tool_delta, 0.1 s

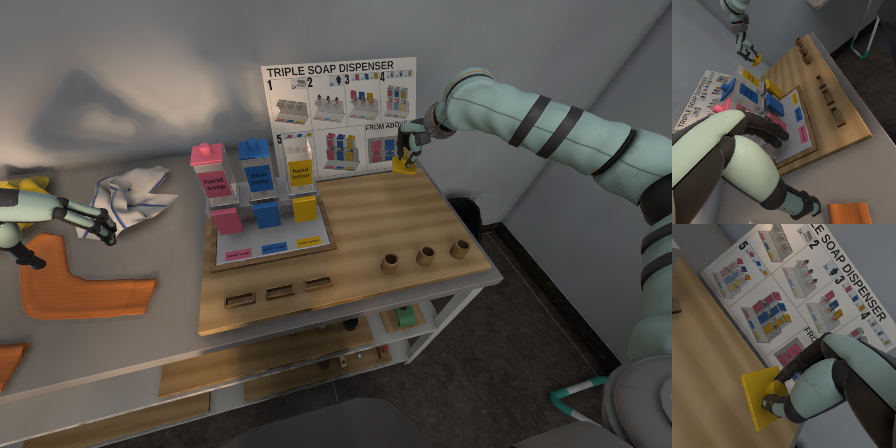R 167 365 504, 0 100 1, -42 0 91, 6, tips 13 25 104, 13 50 105, 5 37 56. L -342 306 206, 0 100 1, -83 0 -56, 67, tips 12 1 104, 20 -79 105, 6 -79 106. Base. Head -14 43. Camera 1366, 2 76 64, 100 -3 0

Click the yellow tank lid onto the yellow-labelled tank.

R535504468501500493494t501509498i501491497m500500498 L500500500500500500499t500501500i500500500m500499500 B500500500 E500501
